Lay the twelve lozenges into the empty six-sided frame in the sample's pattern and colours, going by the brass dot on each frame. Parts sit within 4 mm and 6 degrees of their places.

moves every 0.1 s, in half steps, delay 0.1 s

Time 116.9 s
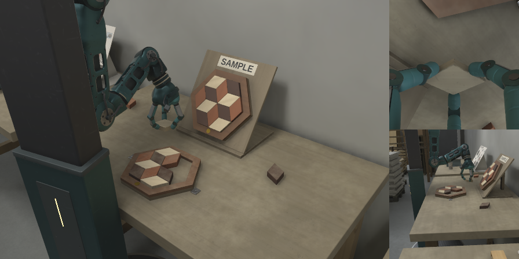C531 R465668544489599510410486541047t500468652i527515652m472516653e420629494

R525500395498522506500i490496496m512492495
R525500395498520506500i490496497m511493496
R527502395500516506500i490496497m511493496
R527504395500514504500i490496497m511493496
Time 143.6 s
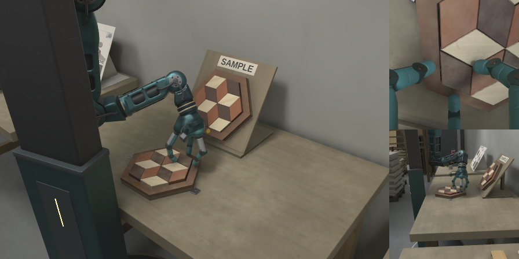C531 R484675504486599496425492565058t500463652i533519652m468519652e416629501

R498480500
R500486502
hold
R500500500
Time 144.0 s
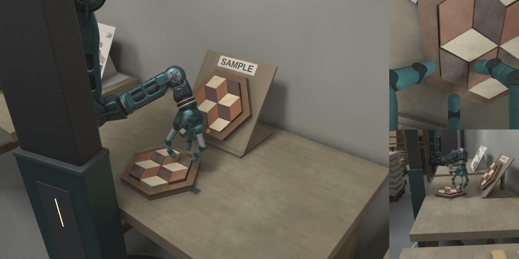C531 R484672504486599496425492565059t500463652i533519652m467519652e416630501

hold
R498498498t500496500i503502500m497502500
R484490486500500496500t500490500i508504500m492505500
R467480473502498494500t500486500i512507500m488507500
R449476457504498492500t500486500i512507500m488507500
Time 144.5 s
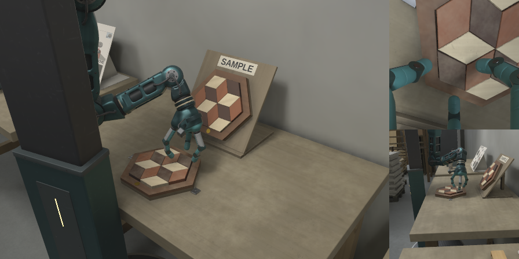C531 R482671502488599496424494565071t500456652i537522652m463522652e415629501

R437476446504498488500
R433480444504498488500
R435484448504498490500m498501500
R449488457502500492500
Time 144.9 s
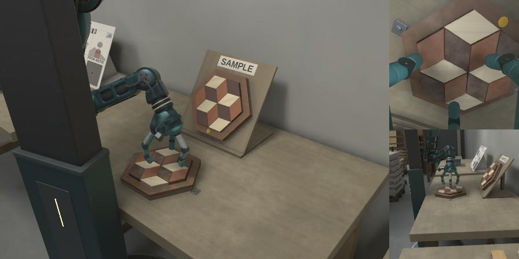C531 R468666491496600499423497564093t500445652i547527652m453527652e396625503

R465492471502500492500
R482496484500500496500
hold
hold
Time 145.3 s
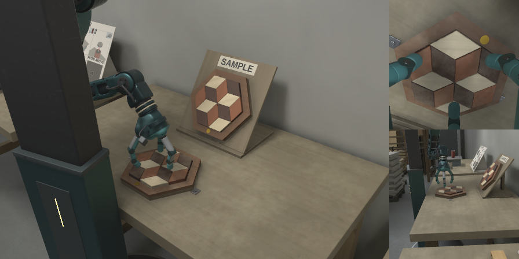C531 R462664486500600500423500564094t500444652i547527652m452527652e386619517

hold
hold
R500500500
hold
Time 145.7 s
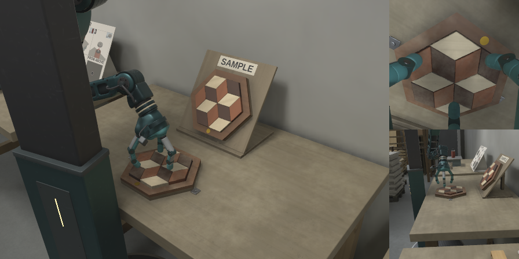C531 R462664486500600500423500564094t500444652i547527652m452527652e386619516

hold
hold
hold
hold
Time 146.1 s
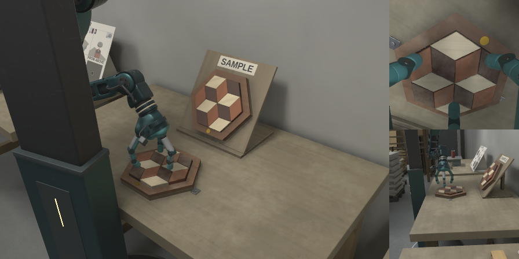C531 R462664486500600500423500564094t500444652i547527652m452527652e386619516

hold
hold
hold
hold
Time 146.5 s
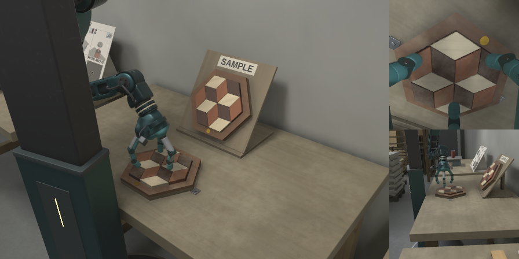C531 R462664486500600500423500564094t500444652i547527652m452527652e386619516

done
